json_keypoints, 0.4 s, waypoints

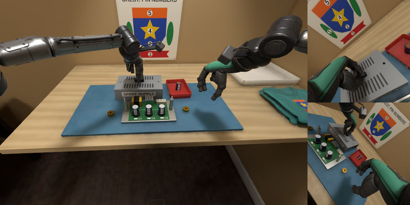R 499 -211 133, 0 -1 -100, 94 34 0, 38, tips 15 20 124, 24 73 125, 6 73 125, -10 40 66, -21 39 59. L 678 35 86, 0 -1 -100, -100 2 0, 10, tips 15 -34 124, 24 -59 125, 6 -59 125, -10 -40 63, -21 -39 57. Base. Head -3 33. Camera 151 -5 392, 76 -4 -65, -5 -100 1
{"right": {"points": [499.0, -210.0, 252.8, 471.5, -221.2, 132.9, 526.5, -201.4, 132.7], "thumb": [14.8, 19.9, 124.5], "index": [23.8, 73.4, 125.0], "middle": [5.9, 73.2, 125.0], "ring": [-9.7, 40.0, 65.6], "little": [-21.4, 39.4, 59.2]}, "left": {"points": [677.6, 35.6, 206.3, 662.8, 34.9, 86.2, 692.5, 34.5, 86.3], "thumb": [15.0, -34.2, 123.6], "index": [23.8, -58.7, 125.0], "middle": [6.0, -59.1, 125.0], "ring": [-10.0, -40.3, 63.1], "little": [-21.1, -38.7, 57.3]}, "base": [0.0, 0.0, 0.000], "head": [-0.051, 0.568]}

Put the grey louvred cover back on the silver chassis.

{"right": {"points": [498.6, -210.0, 253.0, 471.3, -221.1, 133.1, 526.0, -201.5, 132.9], "thumb": [15.4, 20.3, 123.7], "index": [23.8, 73.5, 125.0], "middle": [5.9, 73.3, 125.0], "ring": [-9.7, 39.7, 65.2], "little": [-21.1, 39.2, 59.4]}, "left": {"points": [677.1, 35.6, 219.5, 667.3, 34.8, 99.5, 687.3, 34.5, 99.5], "thumb": [16.0, -45.5, 120.0], "index": [22.8, -52.3, 122.4], "middle": [5.5, -53.4, 122.4], "ring": [-9.9, -40.8, 58.6], "little": [-20.6, -39.3, 54.5]}}
